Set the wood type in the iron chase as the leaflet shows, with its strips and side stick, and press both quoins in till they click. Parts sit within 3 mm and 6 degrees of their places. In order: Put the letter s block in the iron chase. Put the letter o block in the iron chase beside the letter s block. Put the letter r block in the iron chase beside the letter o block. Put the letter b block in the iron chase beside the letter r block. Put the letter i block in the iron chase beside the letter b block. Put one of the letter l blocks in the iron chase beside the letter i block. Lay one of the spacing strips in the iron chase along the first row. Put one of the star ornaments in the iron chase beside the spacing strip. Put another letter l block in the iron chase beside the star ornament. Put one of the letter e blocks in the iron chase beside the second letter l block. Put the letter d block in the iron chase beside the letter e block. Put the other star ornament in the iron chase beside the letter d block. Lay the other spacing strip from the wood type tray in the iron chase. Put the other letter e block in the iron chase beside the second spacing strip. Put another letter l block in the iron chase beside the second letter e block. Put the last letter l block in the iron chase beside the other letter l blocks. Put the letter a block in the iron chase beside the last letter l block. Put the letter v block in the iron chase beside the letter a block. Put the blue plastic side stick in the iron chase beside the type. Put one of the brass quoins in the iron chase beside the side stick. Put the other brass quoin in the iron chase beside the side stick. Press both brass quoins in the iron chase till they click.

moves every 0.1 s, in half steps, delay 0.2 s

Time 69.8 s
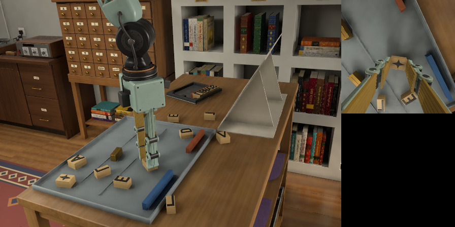C524 R475620454500600500546500411041e423430460

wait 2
R500496500
R500486500
R500474500
R500464500
R502462502
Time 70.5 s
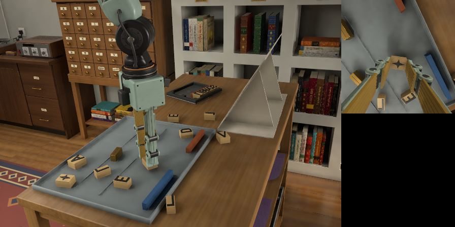C524 R475619454500600500546500411041e422429460

R505466514
R511472535
R524482568498496500500
R533486595498494500500
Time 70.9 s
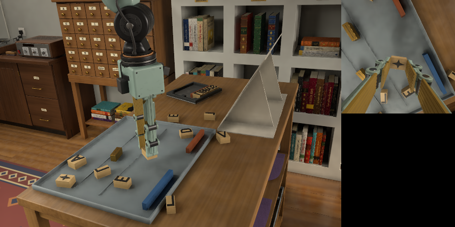C524 R476611456500600501546500411041e418424461

R540490616500492500500
R543490624502492500500
R543492626504492500500
R543496626504492498500
